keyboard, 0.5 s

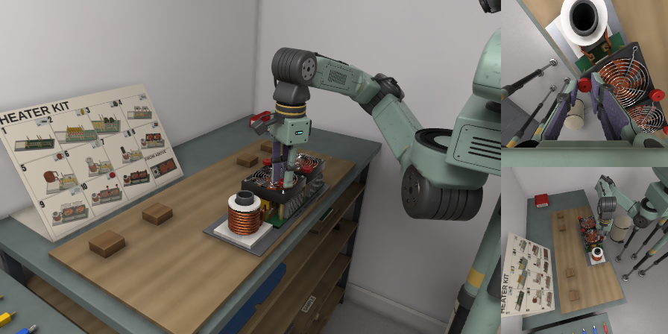R 92 370 744, 0 100 0, -40 0 92, 22. Base. Camera 514, 2 42 91, 100 -4 0

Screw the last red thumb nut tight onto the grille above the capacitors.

> d1 f12 x9
